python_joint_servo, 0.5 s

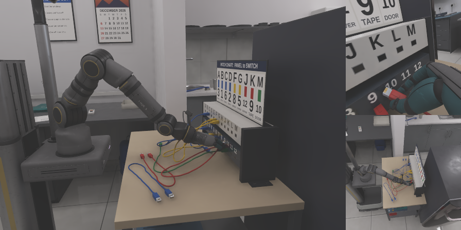R joints 44 39 27 107 -2 -27 51, 623 -153 79, 74 40 -53, 48 -88 0, 4, tips 13 27 105, 13 52 106, 6 36 62. Torso joints 483. Base. Camera 352 -933 394, 12 97 -23, 99 -13 -3
arm.servo_j([0.771, 0.684, 0.477, 1.876, -0.027, -0.465, 0.898])
arm.gripper.move(0.004)
arm.move_thumb(0.013, 0.027, 0.105)
arm.move_index(0.013, 0.052, 0.106)
arm.move_middle(0.006, 0.036, 0.062)
torso.move(0.483)
base.move(0.000, 0.000, 0.000)

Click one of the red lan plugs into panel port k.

arm.servo_j([0.773, 0.686, 0.479, 1.873, -0.031, -0.464, 0.899])
arm.gripper.move(0.000)
arm.move_thumb(0.014, 0.038, 0.101)
arm.move_index(0.015, 0.041, 0.102)
arm.move_middle(0.006, 0.036, 0.057)
